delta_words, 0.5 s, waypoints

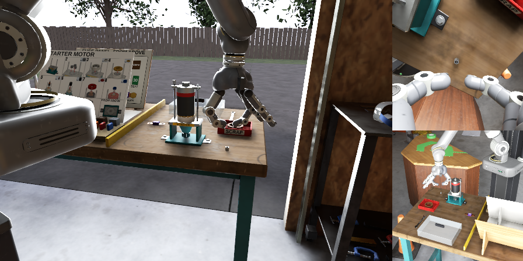R 102 251 739, -1 100 -1, 96 1 28, 20, tips 0 -23 158, 30 122 159, 0 21 160, -30 124 157. Base. Camera 329, 0 34 94, 100 -1 0

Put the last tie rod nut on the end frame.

R left 1 down 73 away 1 cw 1 tipright 1 open 1t500499499i500503498m500500500r500499500
